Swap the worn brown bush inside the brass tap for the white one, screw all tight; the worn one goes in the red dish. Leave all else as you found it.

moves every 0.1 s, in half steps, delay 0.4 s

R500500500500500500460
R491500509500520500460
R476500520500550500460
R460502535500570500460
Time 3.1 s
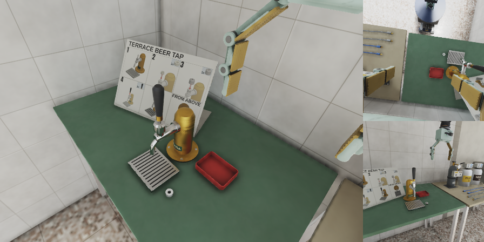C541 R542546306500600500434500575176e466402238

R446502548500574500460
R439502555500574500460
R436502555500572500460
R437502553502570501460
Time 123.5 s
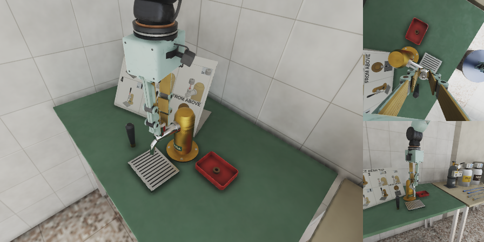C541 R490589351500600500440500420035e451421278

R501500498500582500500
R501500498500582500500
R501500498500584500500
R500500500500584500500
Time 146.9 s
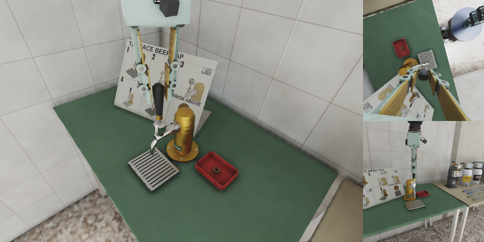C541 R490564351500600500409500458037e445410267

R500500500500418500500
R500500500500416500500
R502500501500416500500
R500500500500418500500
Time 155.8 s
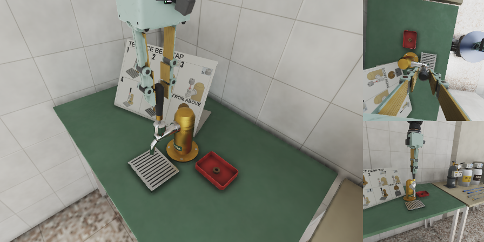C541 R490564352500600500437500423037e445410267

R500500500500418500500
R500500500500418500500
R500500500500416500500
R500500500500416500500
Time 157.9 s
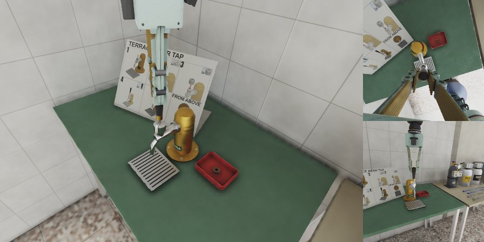C541 R490564351500600500512500401028e445410267

R499500502500584500500
R499500502500584500500
R499500502500586500500
R499500502500586500500
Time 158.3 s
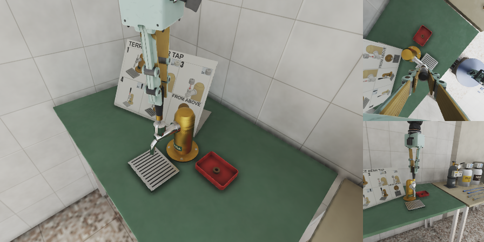C541 R490564351500600500453500411028e445410267

R499500502500584500500
R499500502500584500500
R499500502500586500500
R499500502500586500500
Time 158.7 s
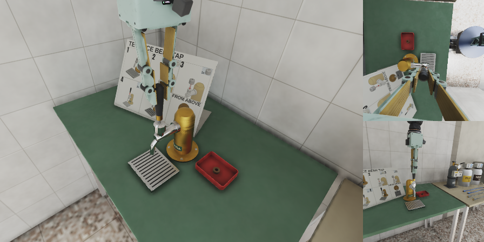C541 R490564351500600500412500453028e445410267

R499500502500586500500
R499500502500584500500
R499500502500584500500
R499500502500584500500
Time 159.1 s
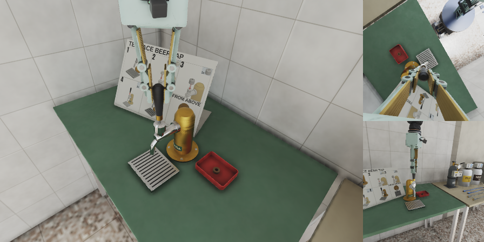C541 R490564351500600500401500512028e445410267

R499500502500586500500
R499500502500586500500
R499500502500586500500
R499500502500584500500
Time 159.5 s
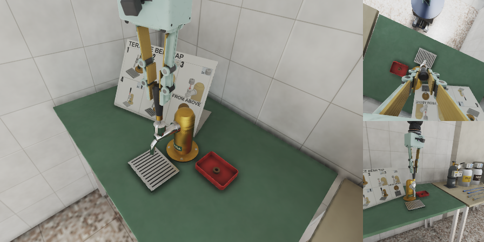C541 R490564351500600500425500566028e445410267

R499500502500584500500
R499500502500584500500
R499500502500586500500
R499500502500586500500
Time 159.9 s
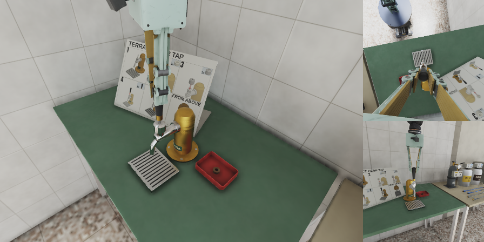C541 R490564351500600500476500597028e445410267

R499500502500586500500
R499500502500584500500
R499500502500584500500
R499500502500584500500
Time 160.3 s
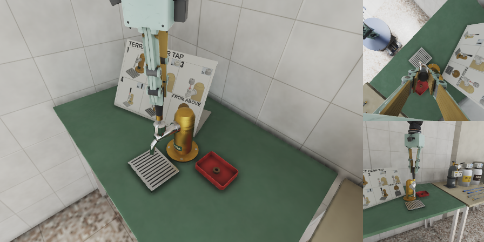C541 R490564351500600500535500594028e445410267

R499500502500586500500
R499500502500586500500
R499500502500586500500
R499500502500584500500
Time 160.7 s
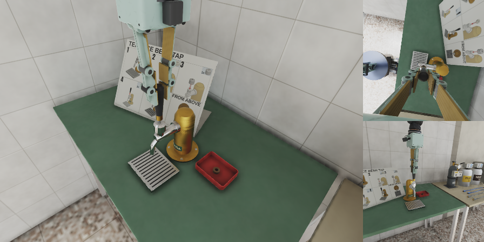C541 R490564351500600500582500558028e445410267

R499500502500578500510
R499500502500550500509
R499500502500516500500
R499500502500470500500
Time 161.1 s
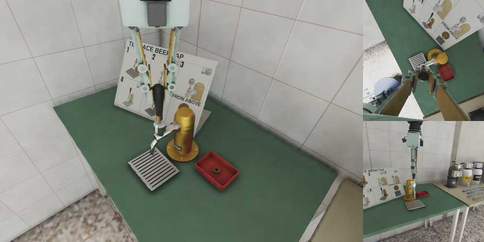C541 R490564351500600500600500501028e445410267

R500500500500434500500
R500500500500416500500
R500500500500416500500
R500500500500416500500
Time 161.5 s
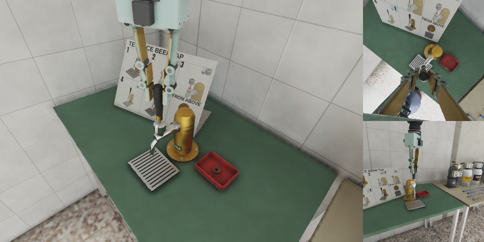C541 R490564352500600500597500474037e445410267

R501500498500416500500
R501500498500416500500
R500500500500418500500
R500500500500418500500
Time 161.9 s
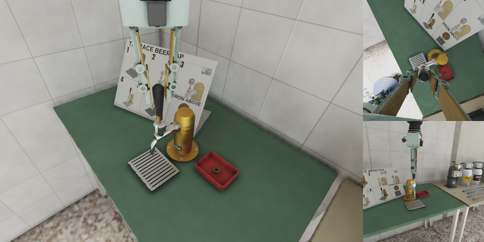C541 R490564352500600500595500532037e445410267

R500500500500416500500
R500500500500416500500
R500500500500418500500
R500500500500418500500
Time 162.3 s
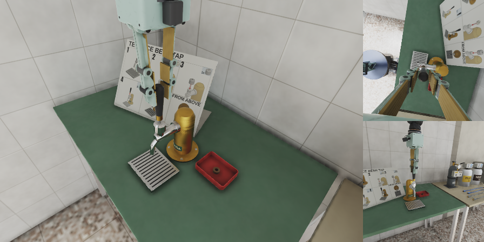C541 R490564352500600500560500580037e445410267

R500500500500418500500
R500500500500416500500
R500500500498416499500
R500500500498418499500
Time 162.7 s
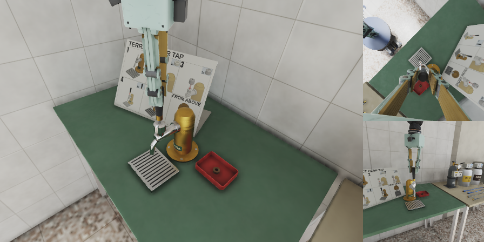C541 R490564352500600501504499600037e445410267

R498500499500418500500
R500500500500418500500
R500500500500416500500
R499500502500416500500
